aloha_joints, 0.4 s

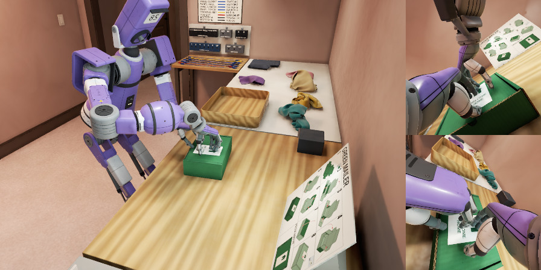R joints 99 42 -81 98 87 -56 -20, 510 -59 90, 0 -4 -100, 30 95 -4, 49, tips 15 14 125, 21 78 125, 4 79 125, -12 80 122. L joints 47 -2 -63 113 -50 -100 60, 455 -50 98, 48 13 -87, -83 -23 -50, 26, tips 15 -24 125, 21 -65 126, 3 -65 125, -13 -65 121. Torso joints 412. Base. Camera 1036 -959 701, -46 76 -46, 86 51 -1
[0.818, -0.027, -1.101, 1.975, -0.870, -1.751, 1.042, 0.27, 0.015, -0.024, 0.125, 0.021, -0.065, 0.126, 0.003, -0.065, 0.125, -0.013, -0.065, 0.121, 1.735, 0.725, -1.409, 1.718, 1.524, -0.972, -0.355, 0.51, 0.015, 0.014, 0.125, 0.021, 0.078, 0.125, 0.004, 0.079, 0.125, -0.012, 0.080, 0.122, 0.412, 0.000, 0.000, 0.000]

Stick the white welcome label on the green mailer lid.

[0.836, -0.021, -1.138, 1.988, -0.865, -1.793, 1.055, 0.32, 0.014, -0.019, 0.126, 0.021, -0.065, 0.125, 0.004, -0.065, 0.125, -0.013, -0.065, 0.121, 1.730, 0.707, -1.429, 1.696, 1.504, -0.982, -0.350, 0.60, 0.015, 0.014, 0.125, 0.021, 0.090, 0.125, 0.003, 0.084, 0.126, -0.012, 0.080, 0.122, 0.412, 0.000, 0.000, 0.000]
